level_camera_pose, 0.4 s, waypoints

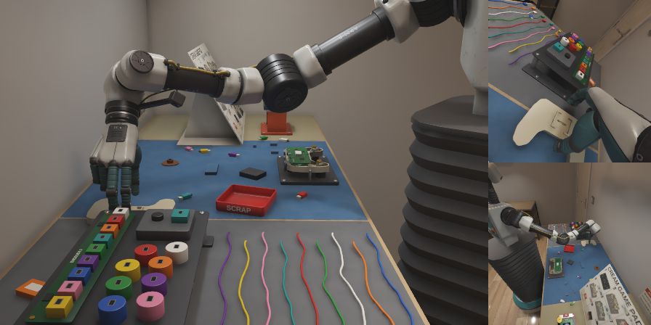R -213 327 787, 1 100 0, -1 0 -100, 80, tips 16 -1 125, 24 92 125, 6 96 126, -10 40 66, -21 40 59. Base. Camera 372, 0 31 95, 100 0 0
R447582447501600500499500400080t500500500i500500500m500500500r500500500l500500500 B500500500

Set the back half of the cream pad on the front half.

R446583447500600500498500400058t500520500i499490500m500490499r500500498l501500499
